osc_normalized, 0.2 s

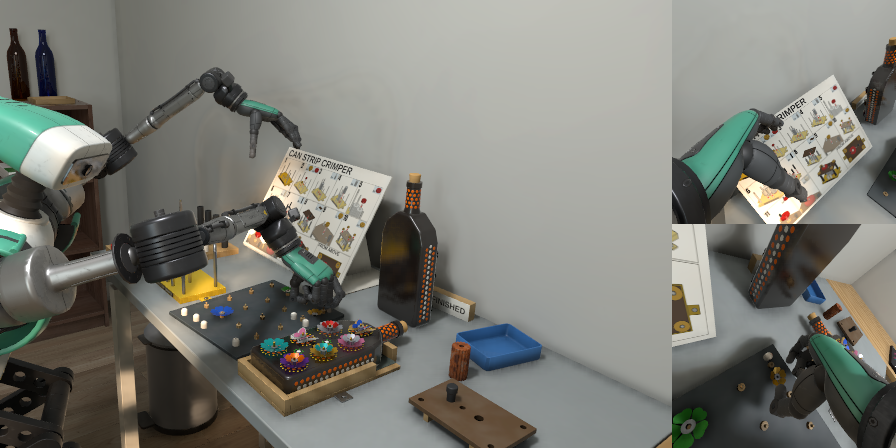R 677 -87 25, 0 0 -100, 80 -59 0, 22, tips 16 21 106, 16 73 108, 6 43 74, -10 40 66, -22 39 59. L 666 265 296, 20 -31 -93, -98 -4 -19, 96, tips 15 12 123, 21 -106 124, 4 -106 125, -13 -107 122, -28 -104 102. Base. Camera 354 -1146 555, 31 90 -30, 95 -31 4

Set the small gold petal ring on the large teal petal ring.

[-0.002, -0.013, -0.041, 0.000, 0.000, 0.000, 0.55, 0.000, 0.000, 0.000, 0.000, 0.000, 0.000, 0.000, 0.000, 0.000, 0.000, 0.000, 0.000, 0.000, 0.000, 0.000, 0.000, 0.000, 0.000, 0.000, 0.000, 0.000, -1.00, 0.000, 0.000, 0.000, 0.000, 0.000, 0.000, 0.000, 0.000, 0.000, 0.000, 0.000, 0.000, 0.000, 0.000, 0.000, 0.000, 0.000, 0.000]
